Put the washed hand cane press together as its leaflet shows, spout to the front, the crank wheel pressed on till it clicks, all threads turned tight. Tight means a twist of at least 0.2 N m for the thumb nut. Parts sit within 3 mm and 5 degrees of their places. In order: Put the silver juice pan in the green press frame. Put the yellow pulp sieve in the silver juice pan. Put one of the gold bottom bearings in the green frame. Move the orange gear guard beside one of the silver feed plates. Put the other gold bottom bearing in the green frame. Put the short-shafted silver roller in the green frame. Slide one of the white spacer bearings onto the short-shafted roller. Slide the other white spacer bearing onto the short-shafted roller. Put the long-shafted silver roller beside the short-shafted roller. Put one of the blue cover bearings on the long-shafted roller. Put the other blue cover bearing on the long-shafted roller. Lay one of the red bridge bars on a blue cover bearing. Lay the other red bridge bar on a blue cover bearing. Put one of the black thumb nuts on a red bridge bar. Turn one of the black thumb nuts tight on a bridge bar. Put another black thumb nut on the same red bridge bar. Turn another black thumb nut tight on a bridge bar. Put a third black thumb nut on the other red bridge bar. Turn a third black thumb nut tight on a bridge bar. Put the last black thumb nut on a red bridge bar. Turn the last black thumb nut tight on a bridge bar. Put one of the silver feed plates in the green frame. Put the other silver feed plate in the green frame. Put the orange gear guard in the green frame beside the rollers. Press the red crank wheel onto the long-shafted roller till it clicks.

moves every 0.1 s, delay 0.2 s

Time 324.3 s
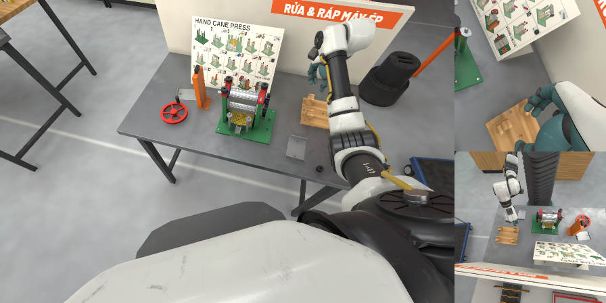C561 R586630392521596481474524593044t515517624i524576625m506576626r490540566l478539560e576602304

R508517477496472498500
R507517475496472499500
R507518474495472499500
R506518473495473500500
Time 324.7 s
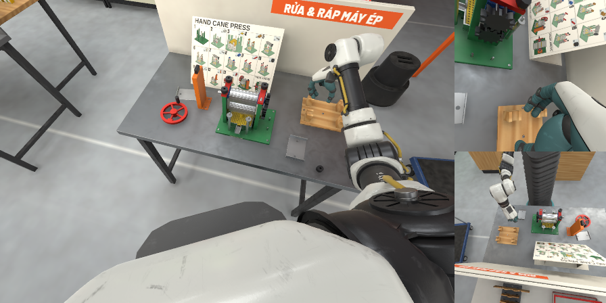C561 R591637383533594487439531573044t515517624i524576625m506576626r490540566l478539560e585603297

R505518471495473502500
R504518469495473503500
R504519467495473504500
R503519465495473506500
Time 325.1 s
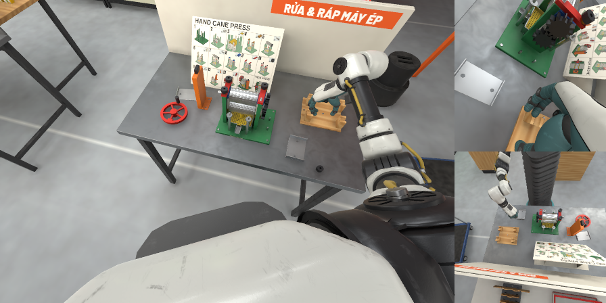C561 R594646372536593495415535539044t515517624i524576625m506576626r490540566l478539560e594602289

R502518463495473507500
R502517461495473509500
R501516459494474510500
R501515458494475511500
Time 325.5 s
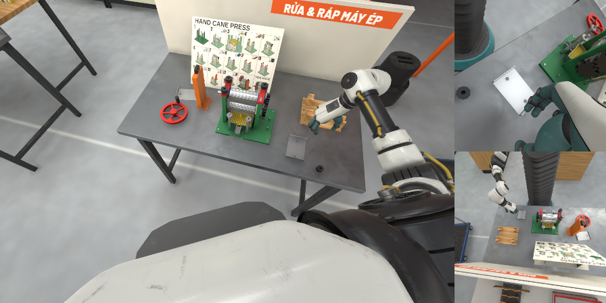C561 R595655357529596503404529498044t515517624i524576625m506576626r490540566l478539560e601600281

R500513457495476513500
R499510460496480513500
R499506467496484511500
R499503481497491507500
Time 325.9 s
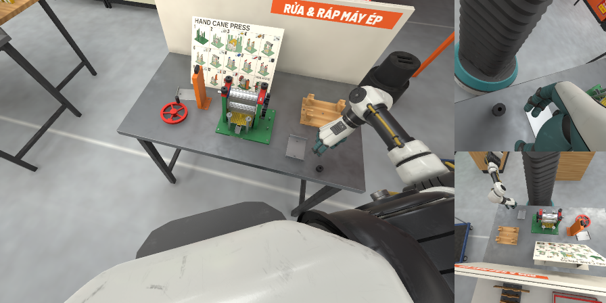C561 R595663339511599503409512459044t515517624i524576625m506576626r490540566l478539560e608595273

R499500494
hold
R499498500500500500500
hold
